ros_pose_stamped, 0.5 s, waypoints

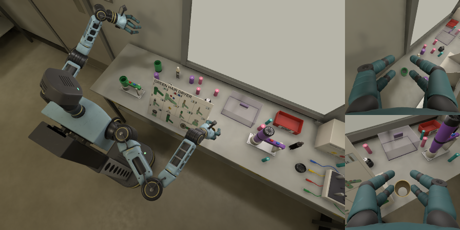R 370 -603 1019, 65 -33 -68, -44 -90 0, 30, tips 19 -23 131, 19 23 131, -19 25 132, -19 -25 132. L 680 83 1230, 56 -57 -60, -71 -71 0, 30, tips 19 23 131, 19 -23 131, -19 -23 131, -19 23 131. Base. Camera -41 -573 1997, 35 21 -91, 47 -88 -2
right_pose: {position: {x: 0.3700, y: -0.6026, z: 1.0191}, orientation: {x: 0.893, y: -0.208, z: 0.387, w: 0.092}}
right_gripper: {position: 0.0296}
right_thumb: {thumb_x: 0.0186, thumb_y: -0.0229, thumb_z: 0.1309}
right_index: {index_x: 0.0186, index_y: 0.0229, index_z: 0.1309}
right_middle: {middle_x: -0.0186, middle_y: 0.0251, middle_z: 0.1317}
right_ring: {ring_x: -0.0186, ring_y: -0.0255, ring_z: 0.1316}
left_pose: {position: {x: 0.6803, y: 0.0825, z: 1.2296}, orientation: {x: 0.827, y: -0.344, z: 0.411, w: 0.171}}
left_gripper: {position: 0.0297}
left_thumb: {thumb_x: 0.0186, thumb_y: 0.0226, thumb_z: 0.1312}
left_index: {index_x: 0.0186, index_y: -0.0232, index_z: 0.1308}
left_middle: {middle_x: -0.0186, middle_y: -0.0232, middle_z: 0.1308}
left_ring: {ring_x: -0.0186, ring_y: 0.0232, ring_z: 0.1308}
base: {forward: 0.0000, left: 0.0000, turn_left: 0.000}

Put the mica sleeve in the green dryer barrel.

right_pose: {position: {x: 0.3780, y: -0.4955, z: 1.1098}, orientation: {x: 0.912, y: -0.095, z: 0.396, w: 0.040}}
right_gripper: {position: 0.0300}
right_thumb: {thumb_x: 0.0186, thumb_y: -0.0231, thumb_z: 0.1309}
right_index: {index_x: 0.0186, index_y: 0.0233, index_z: 0.1310}
right_middle: {middle_x: -0.0186, middle_y: 0.0170, middle_z: 0.1296}
right_ring: {ring_x: -0.0186, ring_y: -0.0162, ring_z: 0.1294}
left_pose: {position: {x: 0.6804, y: 0.0826, z: 1.2298}, orientation: {x: 0.827, y: -0.343, z: 0.411, w: 0.171}}
left_thumb: {thumb_x: 0.0186, thumb_y: 0.0228, thumb_z: 0.1312}
left_index: {index_x: 0.0186, index_y: -0.0238, index_z: 0.1310}
left_middle: {middle_x: -0.0186, middle_y: -0.0238, middle_z: 0.1310}
left_ring: {ring_x: -0.0186, ring_y: 0.0238, ring_z: 0.1310}
base: {forward: 0.0001, left: -0.0001, turn_left: 0.000}
